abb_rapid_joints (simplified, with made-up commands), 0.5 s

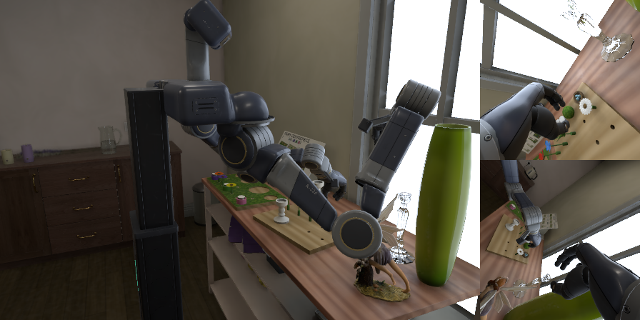R joints 54 63 -30 97 95 -97 -50, 478 -236 422, 40 23 -89, 20 92 33, 30, tips 14 24 125, 24 69 125, 7 69 125, -10 40 66, -22 39 60. L joints 10 48 -68 90 -2 -101 45, 533 69 176, 8 41 -91, -100 2 -8, 29, tips 15 -25 124, 24 -69 125, 7 -69 125, -10 -40 66, -21 -39 59. Torso joints 651. Base. Camera -210 -929 638, 35 90 -25, 93 -36 -2
T_ROB_R: MoveAbsJ [53.7,63.0,-29.6,96.9,94.9,-97.2,-49.6], v10, fine, tool0;
T_ROB_R: g_MoveTo 29.8;
T_ROB_R: Set_thumb [14.5,24.1,124.6];
T_ROB_R: Set_index [23.9,68.6,125.2];
T_ROB_R: Set_middle [6.5,69.3,125.2];
T_ROB_R: Set_ring [-9.7,40.4,65.7];
T_ROB_R: Set_little [-21.5,39.0,59.7];
T_ROB_L: MoveAbsJ [9.7,48.4,-67.8,89.6,-2.3,-101.2,44.6], v10, fine, tool0;
T_ROB_L: g_MoveTo 28.7;
T_ROB_L: Set_thumb [15.1,-25.0,124.2];
T_ROB_L: Set_index [23.9,-68.5,125.0];
T_ROB_L: Set_middle [6.6,-68.7,125.1];
T_ROB_L: Set_ring [-9.5,-40.1,65.8];
T_ROB_L: Set_little [-21.0,-38.7,59.5];
Set_torso [651.2];
Set_base [0.0,0.0,0.0];

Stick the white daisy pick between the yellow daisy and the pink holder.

T_ROB_R: MoveAbsJ [53.7,62.9,-29.7,97.0,94.9,-97.2,-49.5], v10, fine, tool0;
T_ROB_R: Set_thumb [14.7,24.6,124.6];
T_ROB_R: Set_index [23.8,68.3,125.2];
T_ROB_R: Set_middle [6.4,69.4,125.0];
T_ROB_R: Set_ring [-9.8,40.9,65.2];
T_ROB_R: Set_little [-21.4,39.2,59.5];
T_ROB_L: MoveAbsJ [1.8,46.2,-70.6,74.2,-4.4,-87.2,50.6], v200, fine, tool0;
T_ROB_L: Set_thumb [15.2,-25.3,124.2];
T_ROB_L: Set_index [23.9,-68.6,125.0];
T_ROB_L: Set_middle [6.6,-68.5,125.0];
T_ROB_L: Set_ring [-9.5,-40.1,65.9];
T_ROB_L: Set_little [-20.8,-38.7,59.4];
Set_base [0.0,0.1,0.0];
